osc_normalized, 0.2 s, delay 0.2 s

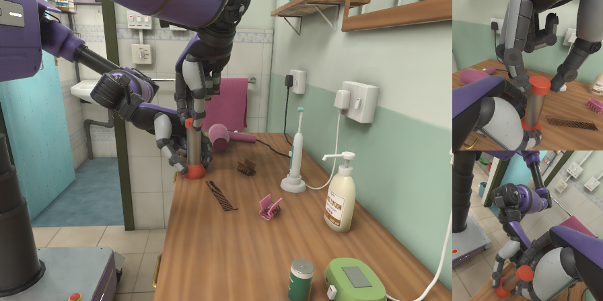R 723 -179 175, 0 0 -100, -33 94 0, 39, tips 26 48 218, 42 112 219, 10 114 219, -18 75 98, -39 73 89. L 721 -174 33, 39 -55 -74, -82 -57 -1, 49, tips 32 -45 217, 42 -115 219, 11 -124 218, -18 -75 98, -39 -73 89. Camera 745 -990 364, 9 94 -33, 100 -8 3

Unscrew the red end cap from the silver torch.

[-0.001, -0.004, 0.003, -0.002, -0.005, -0.024, 0.62, -0.018, -0.188, 0.050, 0.016, 0.104, 0.031, -0.008, 0.092, 0.036, 0.000, 0.000, 0.000, -0.006, -0.003, 0.008, 0.000, 0.000, 0.000, 0.000, 0.000, 0.000, 0.60, 0.000, 0.000, 0.000, 0.000, 0.000, 0.000, 0.000, 0.000, 0.000, 0.000, 0.000, 0.000, 0.000, 0.000, 0.000]
